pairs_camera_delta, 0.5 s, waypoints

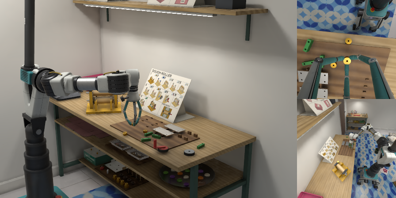R -87 145 2258, 1 96 29, -24 -28 93, 19, tips 0 -14 199, 15 8 200, -14 9 199. Base. Camera 1663, -1 -96 -29

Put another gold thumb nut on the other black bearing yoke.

position x=-71 y=-64 z=+78 rotation rx=-0.3 ry=-33.1 rz=-10.1 grip=-15 thumb thumb_x=+0 thumb_y=+11 thumb_z=-4 index index_x=-17 index_y=-10 index_z=-7 middle middle_x=+15 middle_y=-8 middle_z=-6 | base forward=+0 left=+0 turn_left=+0.0
